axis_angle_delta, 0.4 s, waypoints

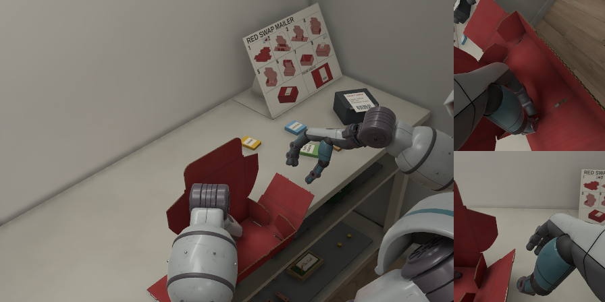R 657 -221 132, 20 47 -86, 96 -26 8, 60, tips 21 18 153, 30 98 154, 6 98 155. L 671 122 31, 28 31 -91, -4 95 31, 65, tips 18 -33 155, 29 -51 145, 3 -185 131. Base. Camera -90 835 1154, 56 -57 -60, -71 -70 0

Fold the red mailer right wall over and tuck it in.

right position: -3.4 1.7 -4.4; rotation: -0.60 -0.45 -0.66 12.5; gripper: 6.0; thumb: 0.0 0.0 0.0; index: 0.0 0.0 0.0; middle: 0.0 0.0 0.0
left position: 0.1 0.3 -1.3; rotation: 0.97 0.22 0.07 5.8; gripper: 5.0; thumb: 0.1 -1.2 -0.2; index: 0.0 0.9 -0.6; middle: 0.4 0.9 0.9
base: 0.0 0.0 0.0
